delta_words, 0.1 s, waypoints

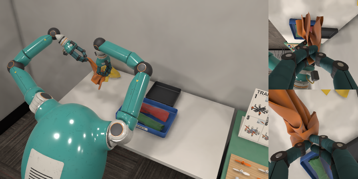R -132 941 1286, 9 98 19, 77 -19 61, 0, tips 0 -12 144, 12 1 145, -12 1 146. L -256 874 1338, 79 58 -21, 31 -7 95, 0, tips 0 1 144, 12 1 145, -12 -3 147. Base. Camera 1163, 3 64 77, 100 -5 0

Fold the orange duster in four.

R tipaway 0t500524487i500483491m500482489 L left 1 up 1 away 1 tipaway 0t500477485i500517490m500521488 B500499500
